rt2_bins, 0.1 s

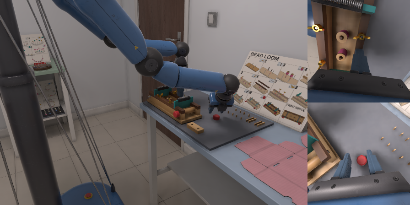R 636 -257 60, 33 56 -77, 86 -50 0, 42. L 577 -62 88, 0 0 -100, 100 0 0, 0. Base. Camera -96 -960 515, 46 80 -39, 86 -51 -2

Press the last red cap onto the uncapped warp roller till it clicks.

0 128 128 128 128 128 128 141 128 128 128 128 128 128 254 128 128 128
